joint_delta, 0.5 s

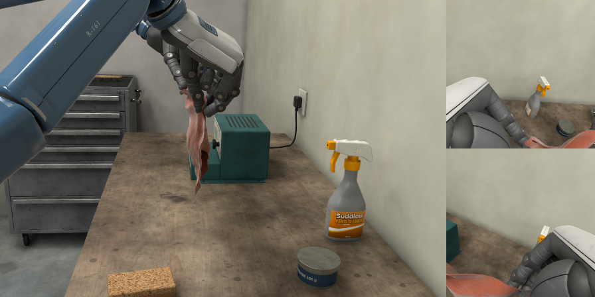R joints 60 29 -43 109 55 -86 54, 750 -24 299, -8 37 -92, 98 19 -1, 0, tips 21 58 178, 35 74 178, 8 74 179, -14 61 79, -31 60 72. L joints 118 65 -123 124 58 -29 110, 706 169 307, 11 -74 -67, -98 -19 5, 0, tips 20 -57 177, 23 -75 179, 9 -64 89, -14 -61 80, -31 -59 72. Torso joints 468. Camera 762 -856 469, 3 95 -30, 100 -2 4

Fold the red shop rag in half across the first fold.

R501498499494499502497500t502520492i497492497m499488494r499500500l501500500 L483458542390923413248500t502483495i503519493m500500500r500500500l501500500 T501
